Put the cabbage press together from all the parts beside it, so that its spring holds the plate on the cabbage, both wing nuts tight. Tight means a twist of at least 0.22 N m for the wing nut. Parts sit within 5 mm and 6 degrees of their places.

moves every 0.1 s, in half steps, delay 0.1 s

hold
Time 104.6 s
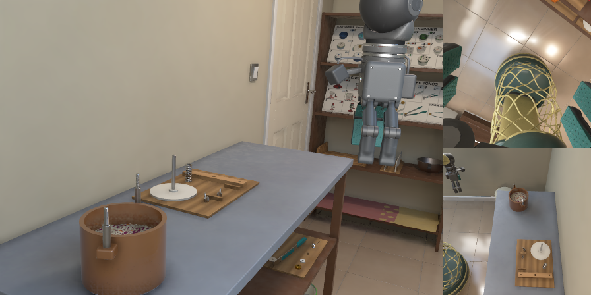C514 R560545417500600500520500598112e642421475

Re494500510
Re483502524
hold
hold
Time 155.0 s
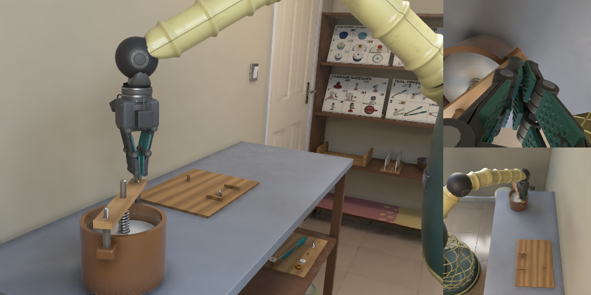C514 R456572474500600500593499537003e558459504

R500500496500588500500e501500493
R500500496500586500500e500500496
R500500496500586500500e499500503
R500500496500588500500e500500500
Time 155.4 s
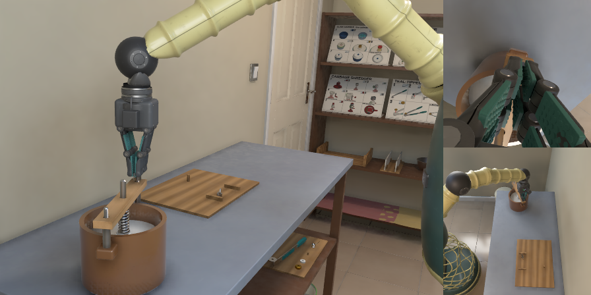C514 R456572474501600500596500472003e558459503

R500500496500586500500e500500500
R500500496500558500500e499502503
R500500496500522500500
hold
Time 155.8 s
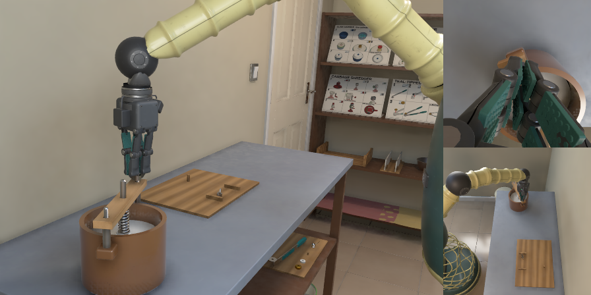C514 R456572474500600500570500428003e559459503

hold
R499500498500500500500
hold
hold
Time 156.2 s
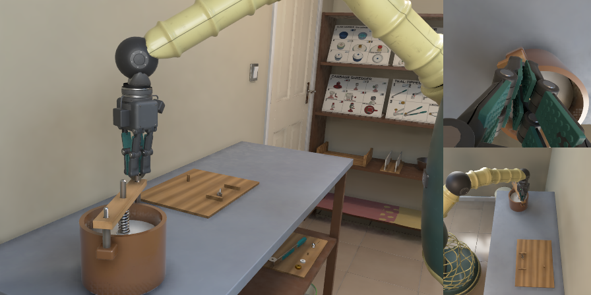C514 R456572474500600500569500427003e559459503

hold
R500500500500500500500
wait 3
R500500500500500500540
R500500500500500500540
R500500500500500500540
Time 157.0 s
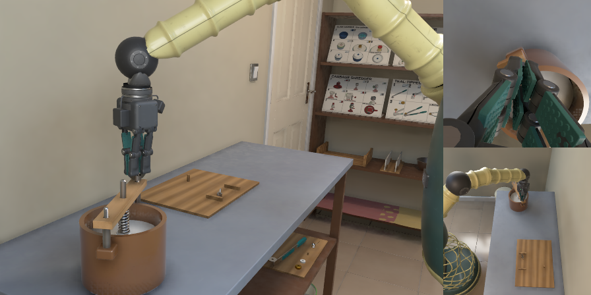C514 R456572474500600500569500427017e559459503

R500500500500500500523
hold
hold
R502500499500494500500
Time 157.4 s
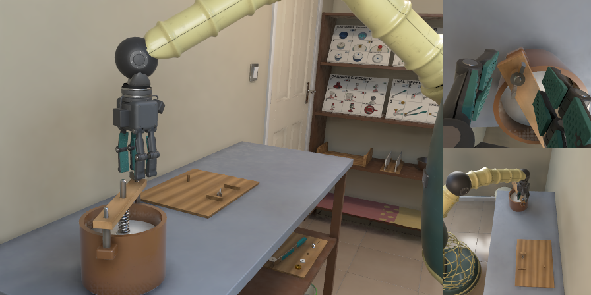C514 R456572474501600500569500427052e558459503

R501500497500456500500
R500500496500416500500e489512550
R500500500500398500500
R499500503500392500500
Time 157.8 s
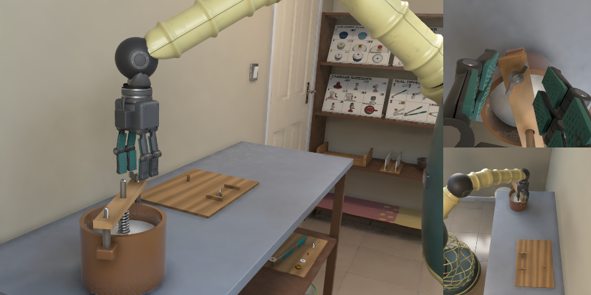C514 R456572473500600501593500462052e557461512

R500498500500390500500e484524563
R501498497500390500500
R500500500500390500500e484530559
R500502500499392498500
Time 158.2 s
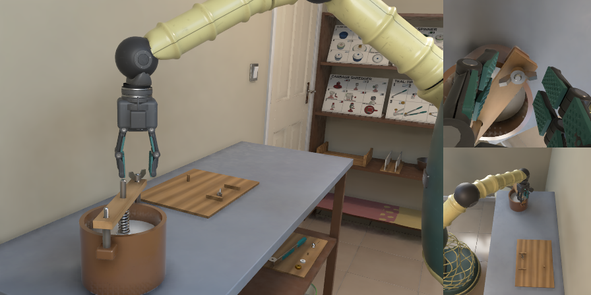C514 R456572473500600501590500544052e553467525

R500500500499392498500
R500500500500390500500e486536549
R500500500500390500500
R501502502500390500500e487536542
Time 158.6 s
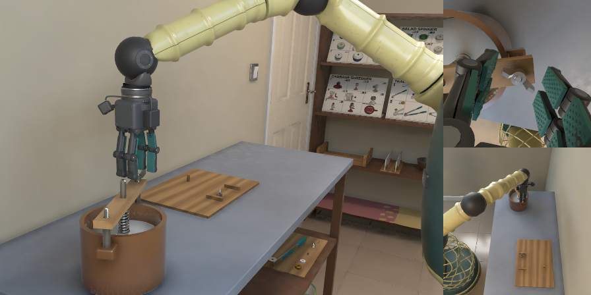C514 R456572473500600501528499596052e551474535

R500502500500392500500
R501500497500392500500e486538536
R502500499500392500500
R500502500499392498500e488540530
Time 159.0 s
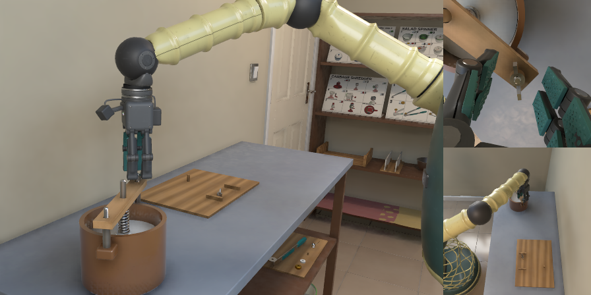C514 R456572473500600500447500585052e548482543

R500500500499392498500
R500500500500394500500e492534524
R502500499500396500500
R500500500500396500500e492534520
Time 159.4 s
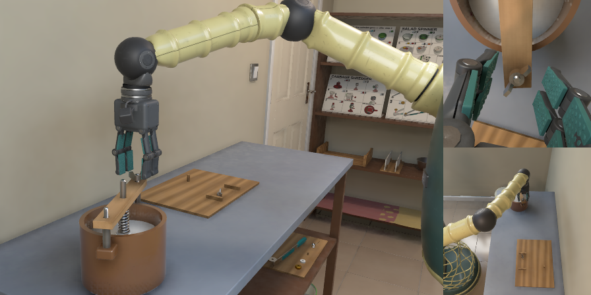C514 R456572473500600500402500520052e546489548

R500502500500396500500
R500502500500396500500e493532517
R501500497500396500500
R502500499500396500500e494530514
